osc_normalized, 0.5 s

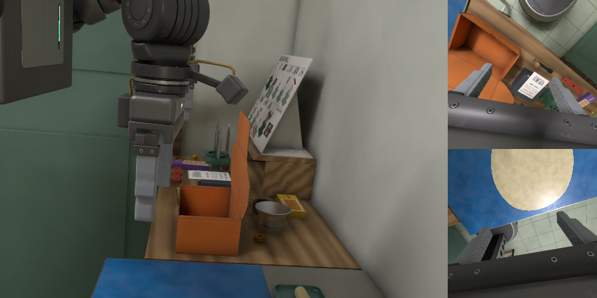R 452 -457 1080, 0 0 -100, 0 -100 0, 110. L 415 72 1094, 2 0 -100, -48 88 0, 97. Base. Camera 525 -962 1259, 1 97 -23, 100 1 9

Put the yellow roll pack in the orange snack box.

[0.000, 0.000, 0.000, 0.000, 0.000, 0.000, -1.00, 0.503, 0.338, -0.078, -0.025, -0.040, 0.570, -0.62, 0.000, 0.000, 0.000]
